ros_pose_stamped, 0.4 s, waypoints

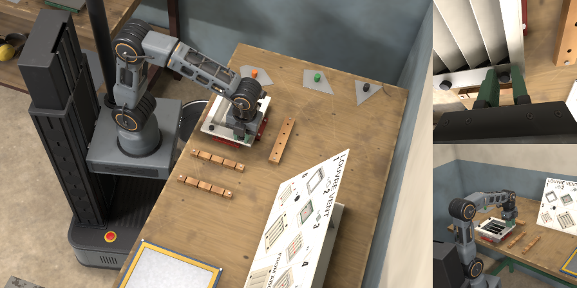R 415 -96 65, -1 0 -100, 97 -26 -1, 22. Base. Camera 433 -1068 1386, -6 57 -82, 99 11 1
pose: {position: {x: 0.4152, y: -0.0965, z: 0.0653}, orientation: {x: -0.794, y: -0.607, z: 0.002, w: 0.002}}
gripper: {position: 0.0220}
base: {forward: 0.0000, left: 0.0000, turn_left: 0.000}

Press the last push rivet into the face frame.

pose: {position: {x: 0.4043, y: -0.0601, z: 0.1073}, orientation: {x: -0.794, y: -0.607, z: 0.002, w: 0.002}}
gripper: {position: 0.0500}
base: {forward: 0.0000, left: 0.0000, turn_left: 0.001}
